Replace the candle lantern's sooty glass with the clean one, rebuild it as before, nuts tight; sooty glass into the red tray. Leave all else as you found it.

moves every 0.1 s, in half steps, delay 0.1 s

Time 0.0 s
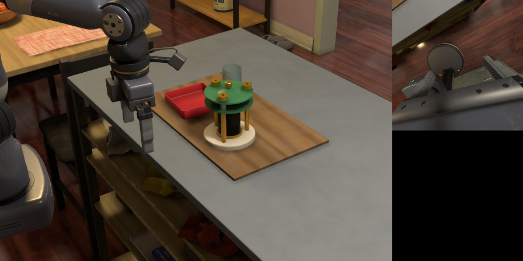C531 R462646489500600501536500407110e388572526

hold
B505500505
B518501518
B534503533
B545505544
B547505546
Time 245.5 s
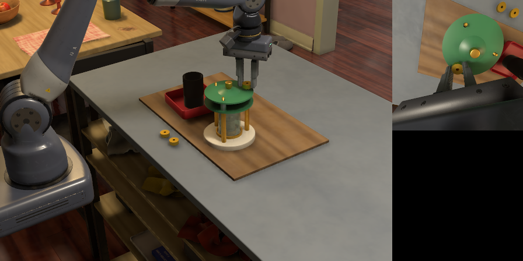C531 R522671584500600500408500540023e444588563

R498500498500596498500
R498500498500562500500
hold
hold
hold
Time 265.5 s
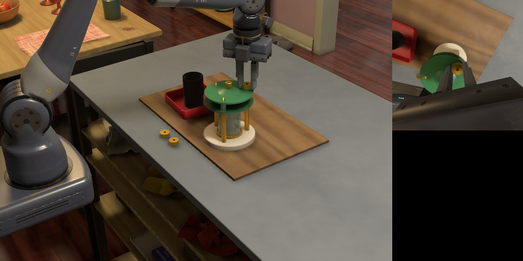C531 R521672584499600500591500459023e444588563

R500498500500608498500
R500498500500610498500
R500498500500610498500
R500498498499610496500
R500498498499608496500
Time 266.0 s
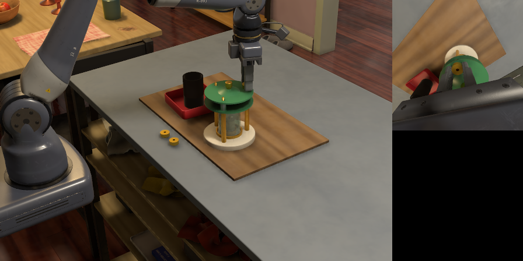C531 R521672584499600500502500400023e444588563

R500498498500610498500
R500498498500610500500
R500498498500608498500
R500498498500606498500
R500498498500590500500
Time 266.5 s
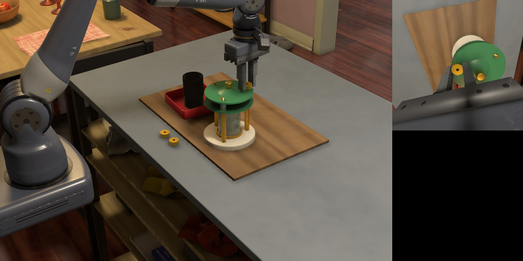C531 R521672584500600500416500446023e444588563

R500498498500574500500
R500498498500554498500
R500496498500538498500
R500498498500522500500
hold
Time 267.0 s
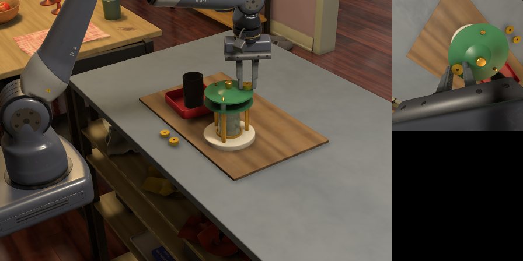C531 R522672584500600500400500504023e444588563

hold
R498498498500502500513
hold
hold
hold
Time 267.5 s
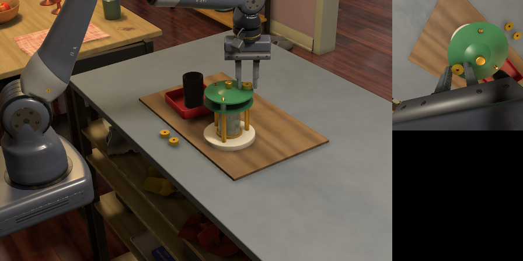C531 R522672584500600500400500508033e444588563

R500494500
R498474498
R498454498500498500500
R494448499500486500500
R488454500500472500500
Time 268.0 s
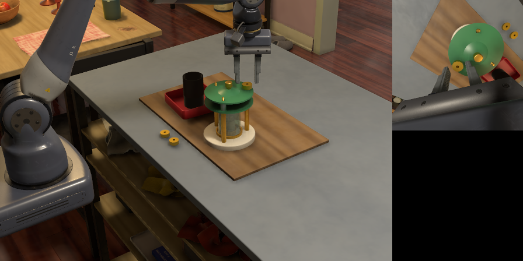C531 R522667584500600500400500507036e443587563

R476460502500466500500
R466470503500464500500
R458484502500462500500
R454496503500462500500
R452506503500462500500
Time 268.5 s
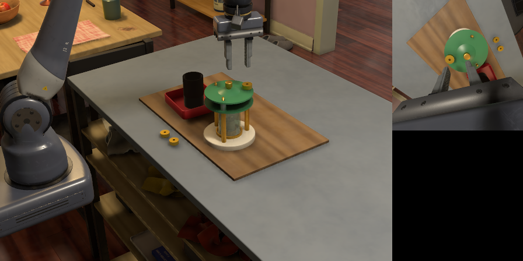C531 R515658585500600500403500477036e435582562

R454512505500464500500
R456516505500464500500
R456518503500464502500
R456520503500464502500
R458522504500462500500
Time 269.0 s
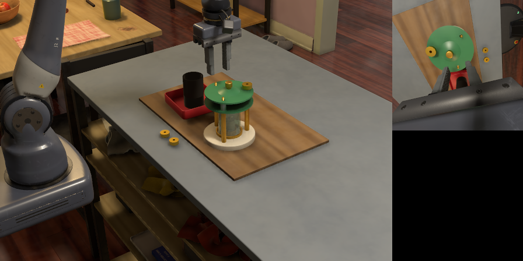C531 R503662586500600500417500445036e426577561

R460524504500462500500
R460526502500464500500
R460526502500464500500
R462526504500462500500
R464528503500464502500
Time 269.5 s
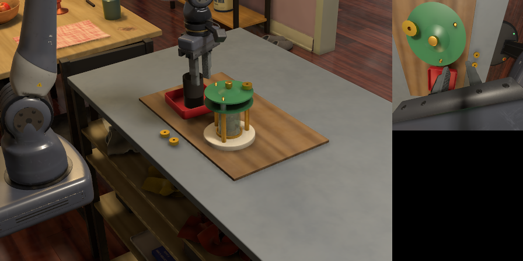C531 R492669587500600500441500419036e419575560

R464530503500464502500
R462530504500464500500
R464530503500464500500
R466532501500462500500
R466532501500462500500
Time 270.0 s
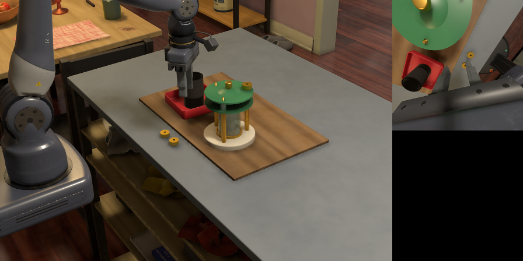C531 R482677589500600500472500404036e416574560

R466534503500462500500
R468534503500464500500
R470536503500464502500
R472538502500464502500
R474540502500464500500
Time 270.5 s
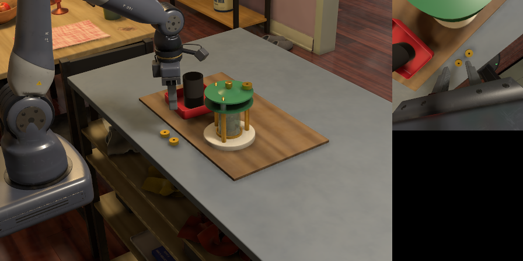C531 R473686590500600500507500400036e415574561

R476540502500462500500
R480542501500462500500
R484542500500466500500
R490536500502476500500
R496530499502486500500
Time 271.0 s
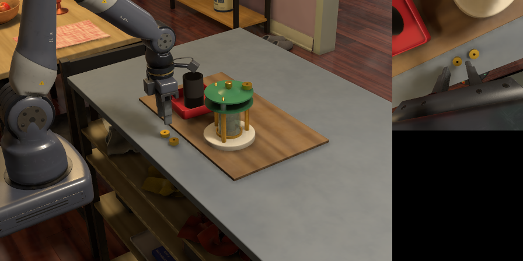C531 R467698590500600500540500409036e418575564

R500516498500494500500
hold
R500500500
hold
R500502498
R498514498
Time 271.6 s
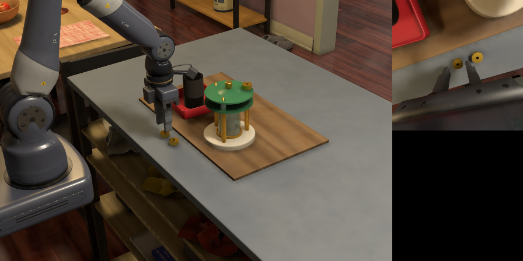C531 R467702590500600500547500411036e421576565

R498526498
R500528500
R500522500
R500512498
R500504498
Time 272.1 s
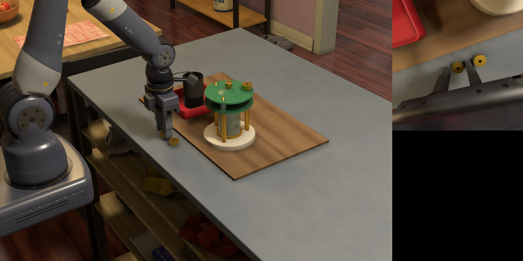C531 R467708590500600500546500411036e425578568

hold
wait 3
R502500500
hold
hold
hold
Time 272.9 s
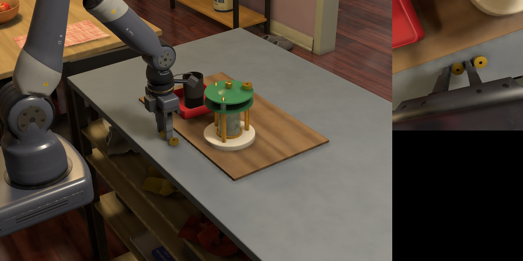C531 R467708590500600500546500411036e426579568

R500498498500500500464
hold
hold
hold
hold
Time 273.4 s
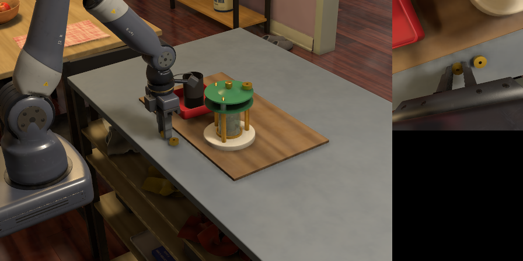C531 R467708590500600500546500411023e426579568

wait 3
R500474498500498500500
R500450498500494500500
R500444498500482500500
R504448499500470502500
R510452500500464502500
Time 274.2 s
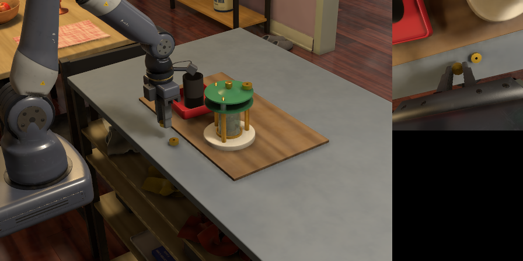C531 R467699590500600500555500416023e420576565

R514454500500462500500
R516456500500462500500
R520456499500462500500
R524458500500462500500
R526460500500462500500
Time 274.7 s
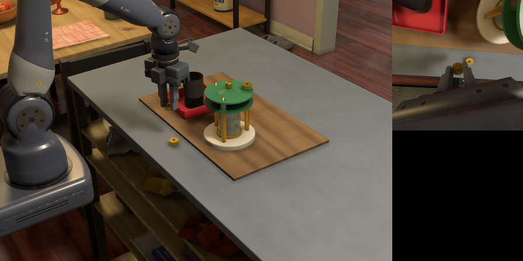C531 R472687590500600500581500441023e415574561

R530462499498462500500
R532464499498462500500
R535466501500462500500
R536468501500462500500
R536470501500464500500
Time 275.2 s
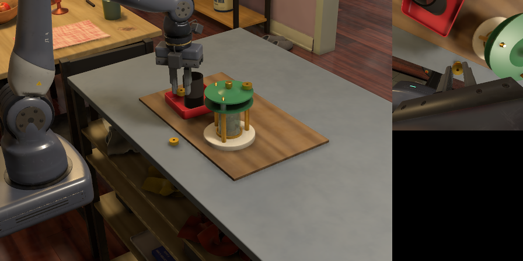C531 R480678591500600500595500470023e415574560

R538470500500462500500
R538472500500462500500
R540474500500462500500
R542476500500462500500
R542478500500462500500
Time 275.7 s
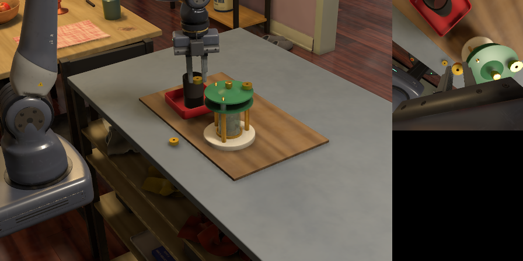C531 R492669591499600500600501510023e420575561

R543482502500464500500
R543488502500464500500
R530502499500476500500
R514512498500488498500
R504510499
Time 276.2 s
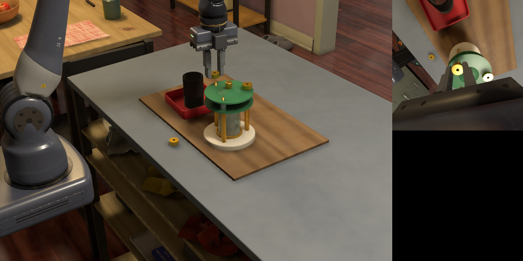C531 R502667592499600499593501537023e428579563

R500502500500498500500
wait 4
R498498498
hold
R498500498
R498500498
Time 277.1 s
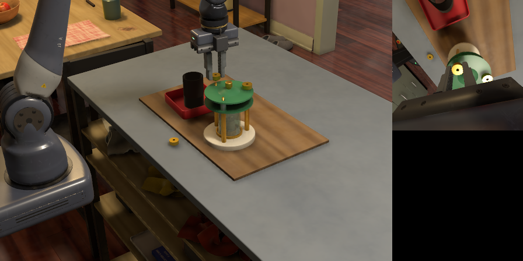C531 R502668592500600499592501539023e429579564

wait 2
R498500498
R500504498
R500508498
R500510498502500500500
R498510500
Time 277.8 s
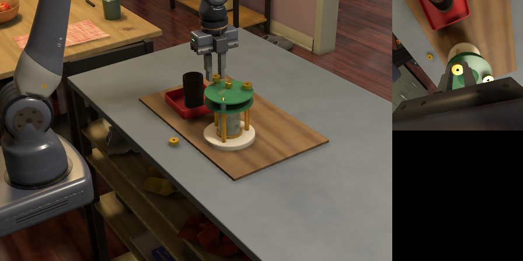C531 R502669592500600499592501539023e429579564

R498510500
R498508498
R498498498
hold
hold
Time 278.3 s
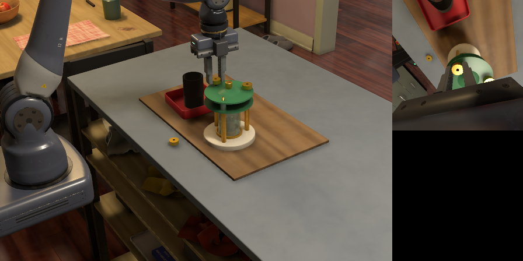C531 R502671592500600500592500539023e429579564

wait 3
R498498498500508500500
R498498498500546500500
R498498498500586500500
R498498498500606500500
R498498498500608500500
R498498498500610500500
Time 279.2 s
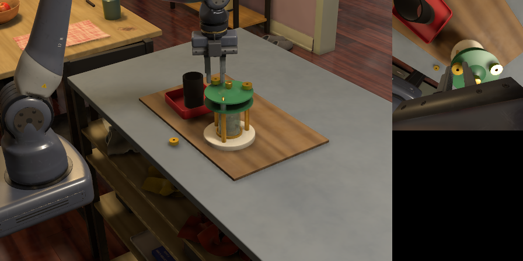C531 R502671592500600500599500487023e429579564

R498498498500608498500
R498500498500610498500
R498500498500610500500
R498500498500610500500
R496500499500608500500
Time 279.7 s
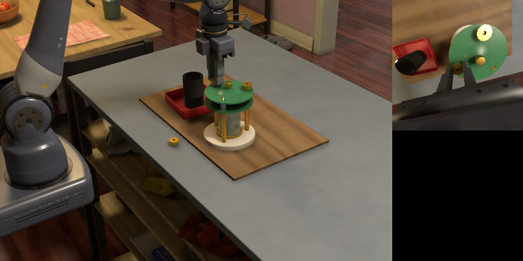C531 R502671592500600500540500408023e429579564

R496500499500610500500
R496500499500610500500
R498500498500610500500
R498500498500608498500
R498500498500608498500
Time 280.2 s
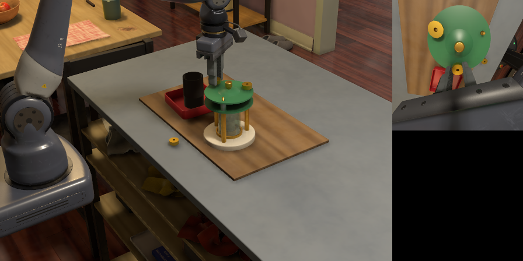C531 R502671591500600500442500419023e429579564

R498500498500610500500
R498500498500610500500
R498500498500608498500
R498500498500608498500
R498500498500610498500
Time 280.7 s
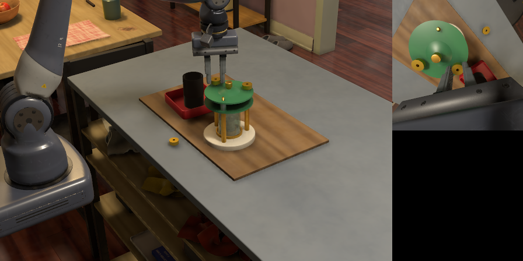C531 R502671591500600500400500506023e429579564

R498500498500610498500
R500500498500602498500
R500500498500564498500
R500500498500524500500
hold
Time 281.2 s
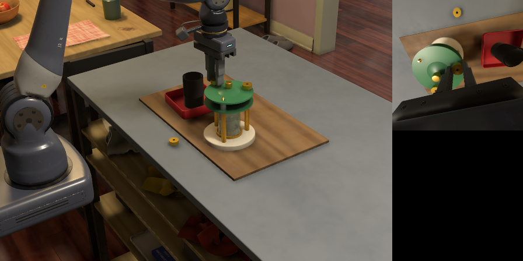C531 R502671591500600500442500581023e429579564

hold
R500500498500498498510
R500500498500498498509
R500500498500500500500
hold
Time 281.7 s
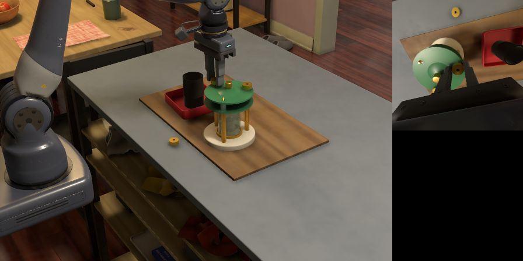C531 R502671591500600500443500582032e429579564

R500498500500492500500
R498498500500454500500
R498498498500412500500
R498498498500392500500
R500498498500388500500
